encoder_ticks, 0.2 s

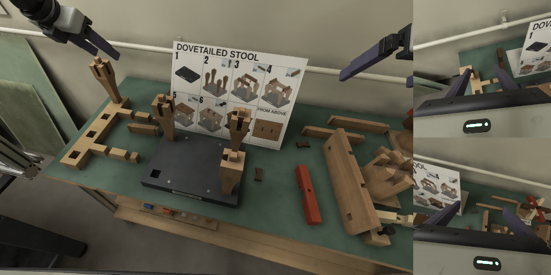R joints 69 69 -43 118 -112 95 47, 513 -361 312, 57 -7 -82, -13 -99 0, 128. L joints 106 48 -107 67 -78 55 0, 696 336 260, 54 -18 -82, -31 -95 1, 72. Torso joints 370. Base. Head 2 52. Camera 145 3 552, 62 2 -79, 3 -100 0
2835,2829,1555,3389,775,3128,2583,128,3256,2591,829,2815,1165,2674,2050,72,370,0,0,2048,2070,2638

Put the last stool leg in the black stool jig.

2835,2829,1555,3389,775,3128,2583,128,3219,2533,845,2656,1183,2677,2004,72,370,0,0,2048,2070,2638
